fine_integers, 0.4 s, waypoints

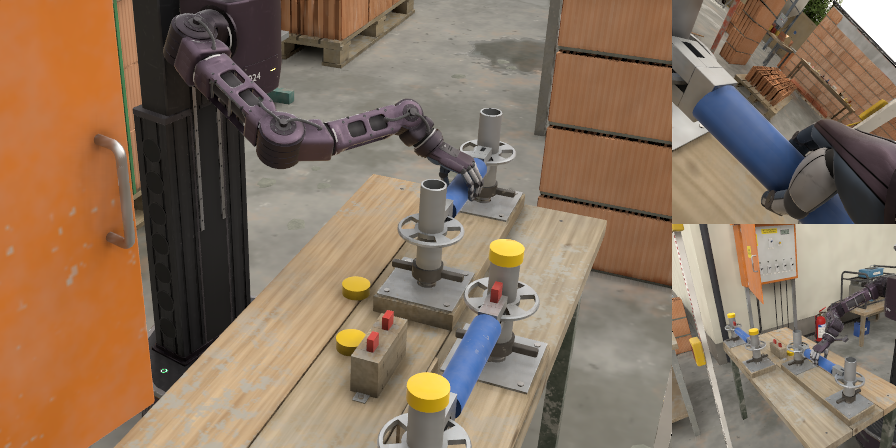R 600 68 868, 17 7 -98, 93 32 18, 35, tips 12 14 104, 18 63 105, 3 61 106, -10 61 102, -22 63 92. Base. Camera 1423 -1482 1744, -52 70 -48, 80 60 1
59988,6790,86794,17630,24722,2395,3471,1235,1434,10426,1766,6251,10531,306,6077,10556,-1049,6114,10218,-2243,6306,9188,0,0,0

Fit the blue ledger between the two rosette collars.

59883,6793,86715,17507,24865,2238,6229,1230,-241,10334,1765,8004,10478,302,8002,10489,-1050,7718,10265,-2292,7798,8990,26,-27,6
